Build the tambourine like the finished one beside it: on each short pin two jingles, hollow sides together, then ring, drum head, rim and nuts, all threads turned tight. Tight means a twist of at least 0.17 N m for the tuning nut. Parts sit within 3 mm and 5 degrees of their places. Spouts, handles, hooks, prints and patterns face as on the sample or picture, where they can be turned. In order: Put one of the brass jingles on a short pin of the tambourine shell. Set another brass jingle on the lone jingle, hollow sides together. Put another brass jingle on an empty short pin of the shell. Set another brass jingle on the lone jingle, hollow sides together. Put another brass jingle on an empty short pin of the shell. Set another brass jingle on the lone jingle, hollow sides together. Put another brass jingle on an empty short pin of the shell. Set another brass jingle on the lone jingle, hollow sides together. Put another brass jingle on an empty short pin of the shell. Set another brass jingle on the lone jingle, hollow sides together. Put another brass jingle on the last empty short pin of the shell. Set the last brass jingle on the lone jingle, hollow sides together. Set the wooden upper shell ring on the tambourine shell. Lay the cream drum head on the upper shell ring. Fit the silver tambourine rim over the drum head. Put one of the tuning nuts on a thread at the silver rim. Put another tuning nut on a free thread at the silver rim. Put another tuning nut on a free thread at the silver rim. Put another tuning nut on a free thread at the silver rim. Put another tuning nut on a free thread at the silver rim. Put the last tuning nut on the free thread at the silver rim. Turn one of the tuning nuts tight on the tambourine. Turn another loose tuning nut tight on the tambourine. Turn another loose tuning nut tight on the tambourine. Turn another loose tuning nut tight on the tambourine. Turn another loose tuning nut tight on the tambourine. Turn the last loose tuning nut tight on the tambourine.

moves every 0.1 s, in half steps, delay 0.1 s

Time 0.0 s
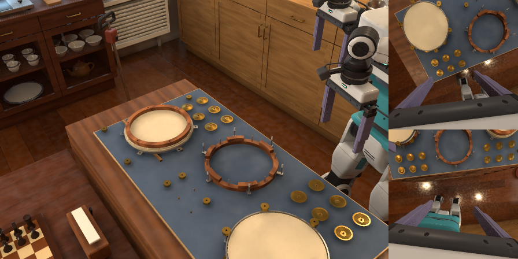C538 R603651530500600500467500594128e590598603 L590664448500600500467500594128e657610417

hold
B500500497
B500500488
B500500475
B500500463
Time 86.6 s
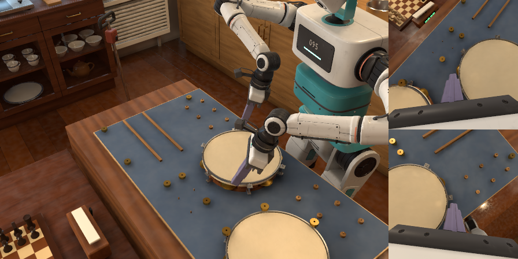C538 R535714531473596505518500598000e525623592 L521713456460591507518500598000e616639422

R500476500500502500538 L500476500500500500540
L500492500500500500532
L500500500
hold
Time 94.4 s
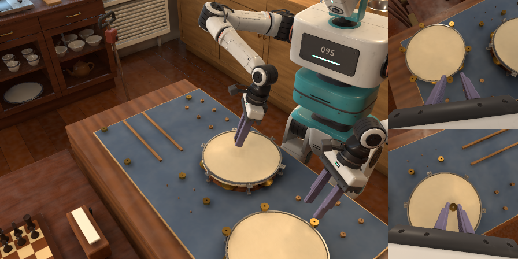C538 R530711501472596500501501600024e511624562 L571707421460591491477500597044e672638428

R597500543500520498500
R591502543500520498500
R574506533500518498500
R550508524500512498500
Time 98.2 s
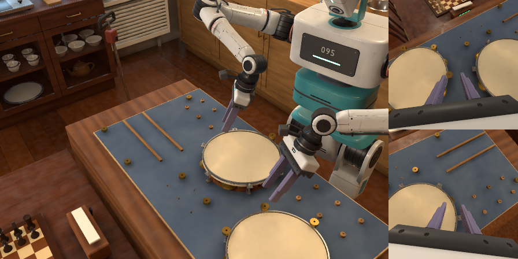C538 R514711523465594503509500600044e505623581 L542708439452587490480500598044e648636429

R394498525500492508500 L436502539500502508500
R392498524500492508500 L436500539498502508500
R392500524500490508500 L435500543499502506500
R394500525500490508500 L435500541499502506500
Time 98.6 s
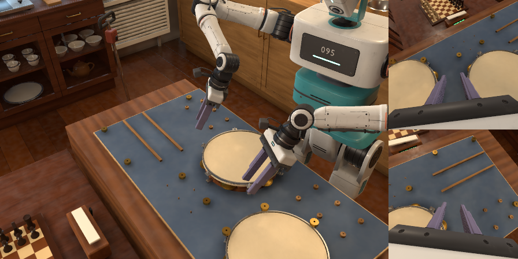C538 R491711528460592501503500600044e504626596 L528709448448585490481500598044e635638432

R394498525501492506500 L435502541498502508500
R392498524501492506500 L435502541498502508500
R392498524500490508500e501526533 L437502541499502506500
R394498525500490508500 L436500539498502508500
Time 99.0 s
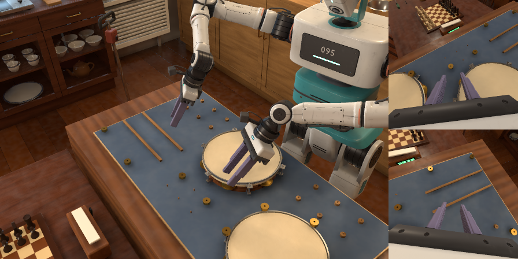C538 R467711533456590499496500600044e504630606 L513709457444582490483500599044e622639438

R394498525498492508500 L435502541500502508500
R392498523498492508500 L435502541501502506500
R392500523500490508500 L435500541499502506500
R394500525500490508500 L435500541498502508500
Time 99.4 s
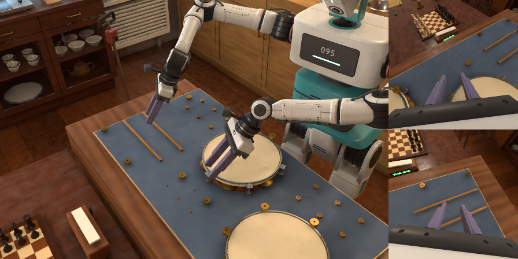C538 R444710539452588495490500599044e504635610 L499709465440580491484500599044e611642445

R394498525499490506500 L435502541498502508500
R395498521499492506500 L438504539498502508500
R395498521498492508500 L440508538499502506500
R395502521498490508500 L448520531499500506500
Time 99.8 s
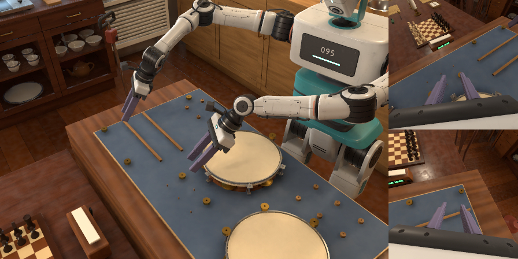C538 R421710544449586492483499599044e502638607 L485710474436576491486500599044e600646456

R399508520498492508500 L457530527499500506500
R419528514499494506500 L471540518
R443548507499494504500 L486542509
R470552503 L493536503
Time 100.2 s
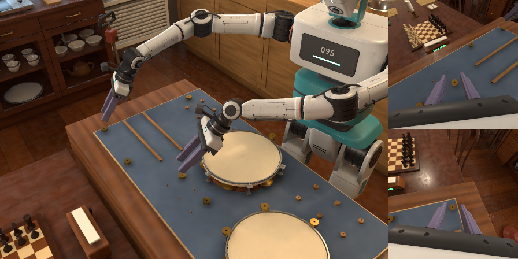C538 R401714549446584488477500597044e500644597 L477717479434575490486500599044e593652466

R490544500 L498526502
R497526497 L500514500
R501510496500500502500
hold
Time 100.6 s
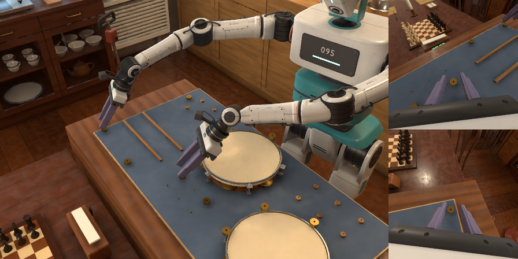C538 R398722549446583487476500597044e500651592 L477722479434575490486500599044e592655468

hold
R500500500
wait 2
R499514496 L502514498
R498528491 L505526497502502502500
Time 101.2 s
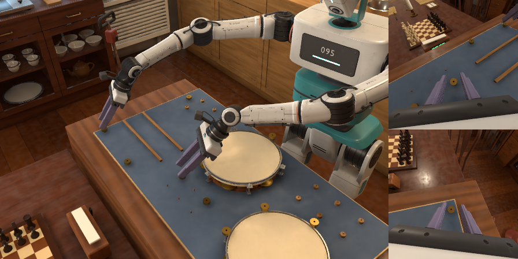C538 R398722549445583487476500597044e500651592 L477722479434575490486500599044e592655468

R500532492 L503530497
R498526498 L500524498
R500514500 L500512502
hold
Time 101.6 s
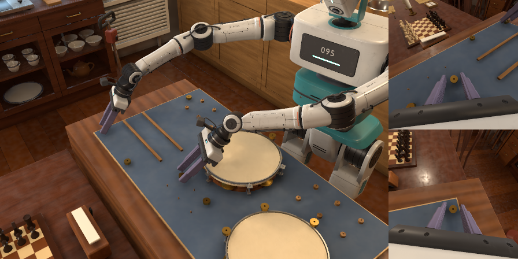C538 R398728547445583487476500597044e500654589 L477728479433574492487499599044e593659467

L500500500
R500498500500500500470 L500500500500500500470
hold
hold
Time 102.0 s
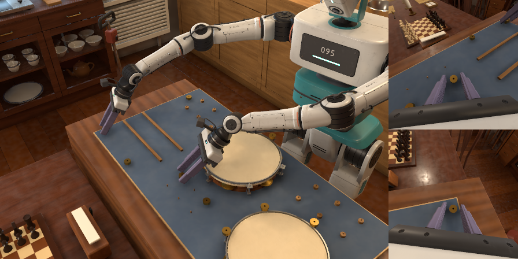C538 R398729547445583487476500597044e500655589 L477728479433574491487500599044e593659468

hold
hold
hold
R500496500 L500498500
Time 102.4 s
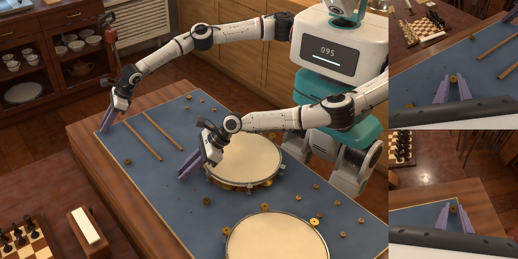C538 R398728547445583487476500597024e500655589 L477728479433574492487500599022e593659468

R500472500 L500484500
R503444497 L502464500
R520424484 L506444499500498500500
R539422472e503434533 L516434500500496498500
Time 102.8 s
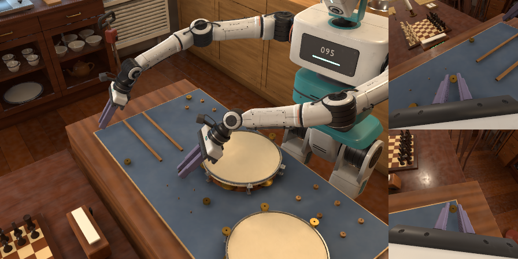C538 R399720547445583487476500597024e500651591 L477723479433574491487500599022e593657467

R562444455e507442534 L533438499500492500500
R579474442e505460524 L552452498500488500500
R584492437 L564472496500484500500
R585498435498500498500 L573486496500482498500
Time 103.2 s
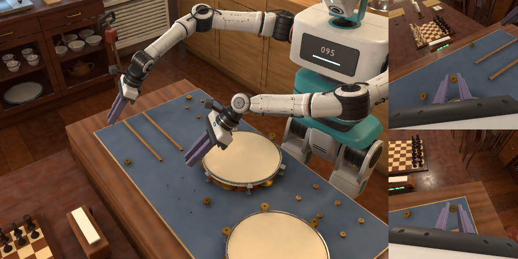C538 R413710536445582487476499597024e501640598 L486711479434574486480500598022e597647460

R585502435 L577496497500482498500
R585500435 L577500497500482500500
R587500436 L577502497500482500500
R585500435 L579502496500480498500
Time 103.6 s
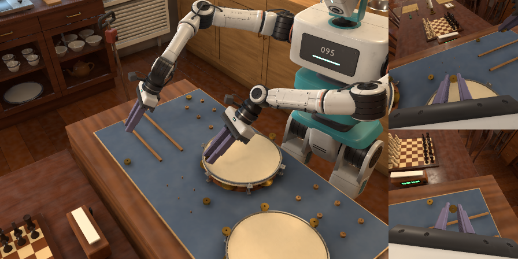C538 R432710523445583487477500597024e501636597 L502710478436574478467499594022e604641452

R585500435e503482460 L579504496500480498500e521482482
R585500435e504480454 L577502497500480498500
R587500436 L577502497500480498500
R585500435 L579502497500482498500
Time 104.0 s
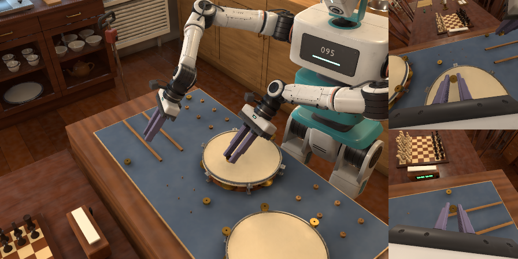C538 R450710509445583487477500597024e502632589 L519710478440574469453499588022e609637448

R584502437 L579502496500482500500
R585500435 L579502496498480500500
R585500435 L579502497498480498500
R584502437 L579502497500480498500
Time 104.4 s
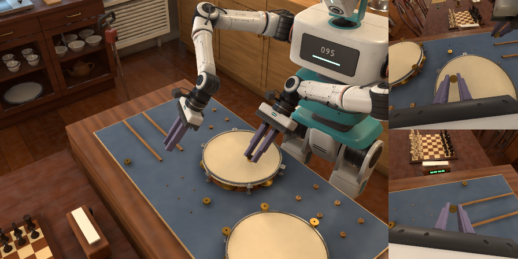C538 R469710495445583487477500597024e504630577 L537710477445574461441499581022e613636445

R585500435 L577502497500480498500
R585500435e529492427 L575502497500482498500
R582500439 L566504497500484498500
R574502445 L556506498500486500500
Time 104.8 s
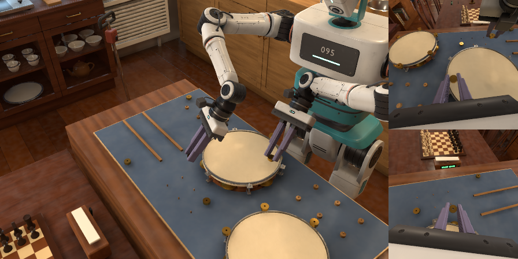C538 R487710481446583487477500597024e509630561 L553710476451574454431499572022e615635443

R554508459 L537508498500490500500
R534510475 L520508501500494498500
R515506487 L510506500
R505502495
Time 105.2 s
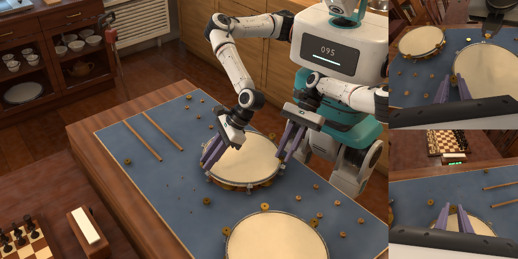C538 R498712473446583487477500597024e515630550 L560712476455575451426499567022e616637443

hold
hold
hold
R500506498 L500504500498500502500
R501512494 L500510498
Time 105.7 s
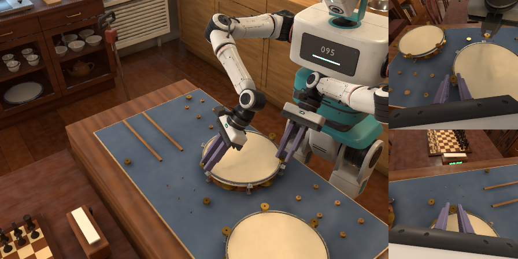C538 R498712473446583487476500597024e515631550 L561712476455574451426499567022e615637442

R501514494 L500514498
R500512498 L500512498
R500510500 L500512500
R500510502 L500510502
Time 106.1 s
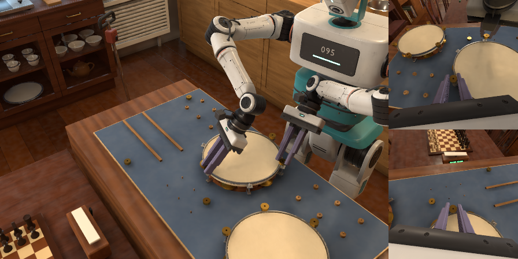C538 R499715472446583487477500597024e515632549 L561714476454574450426500567022e615638443

L502508502
hold
hold
R503506503
R505504503
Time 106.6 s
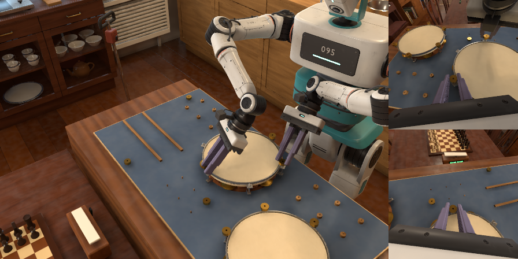C538 R499715472445583486476501597024e515633549 L561714476454573450426500567022e614639443

R502502502
R497502503
R494502501
R493502496
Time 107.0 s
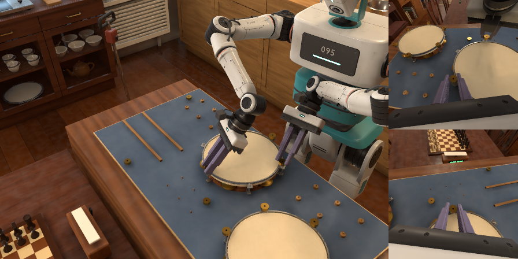C538 R499715473446583486476500597024e515633549 L561714476454573450426500567022e614639443

R497500493
R502498492
R505498497
R506498501
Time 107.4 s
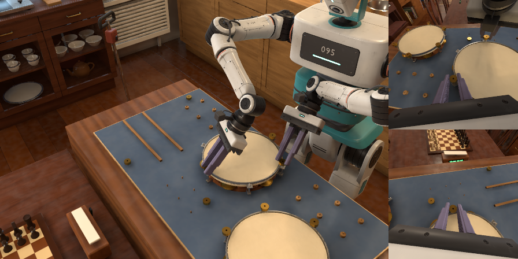C538 R498716472446583487477500597024e516633548 L561714476454573449426500567022e614639443

R502502500
R498504500
hold
hold
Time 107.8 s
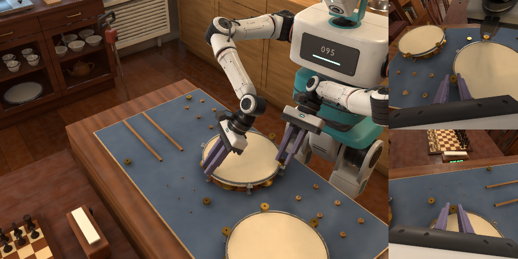C538 R499716472446583487476500597024e515633548 L561714476454573450426500567022e614639443

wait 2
L503506503
L505504505
L501504506
L495504503
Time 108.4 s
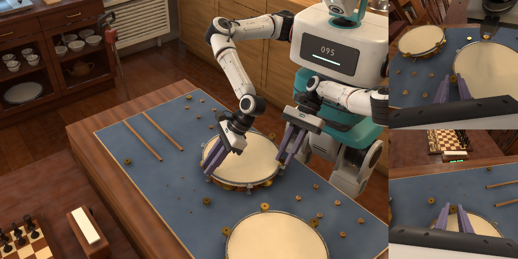C538 R498716472446583487476500597024e515633549 L561714476454573450426500567022e614639443

L493500494
L495498493
L500498492
L503498495
